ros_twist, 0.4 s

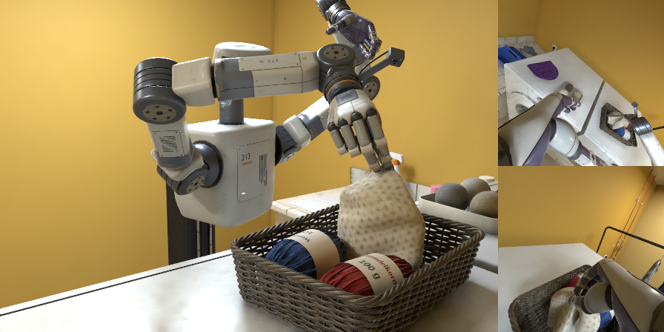R 630 -378 1493, 48 -9 -88, 31 -92 26, 2, tips 21 31 127, 21 49 121, 4 47 118, -10 40 66, -21 39 60. L 361 93 1699, 17 -89 -42, -90 -31 30, 96, tips 15 12 123, 21 -106 124, 4 -106 125, -13 -107 122, -28 -104 102. Camera 879 -1078 1651, -57 79 -22, 81 58 1

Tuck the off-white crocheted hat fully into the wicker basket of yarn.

right_twist: {linear: {x: 0.000, y: 0.000, z: -0.025}, angular: {x: 0.00, y: 0.00, z: 0.00}}
right_gripper: {position: 0.000}
right_thumb: {thumb_x: 0.000, thumb_y: 0.000, thumb_z: 0.000}
right_index: {index_x: 0.000, index_y: 0.000, index_z: 0.000}
right_middle: {middle_x: 0.000, middle_y: 0.000, middle_z: 0.000}
right_ring: {ring_x: 0.000, ring_y: 0.000, ring_z: 0.000}
right_little: {little_x: 0.000, little_y: 0.000, little_z: 0.000}
left_twist: {linear: {x: 0.000, y: 0.000, z: 0.000}, angular: {x: 0.00, y: 0.00, z: 0.00}}
left_gripper: {position: 0.096}
left_thumb: {thumb_x: 0.000, thumb_y: 0.000, thumb_z: 0.000}
left_index: {index_x: 0.000, index_y: 0.000, index_z: 0.000}
left_middle: {middle_x: 0.000, middle_y: 0.000, middle_z: 0.000}
left_ring: {ring_x: 0.000, ring_y: 0.000, ring_z: 0.000}
left_little: {little_x: 0.000, little_y: 0.000, little_z: 0.000}
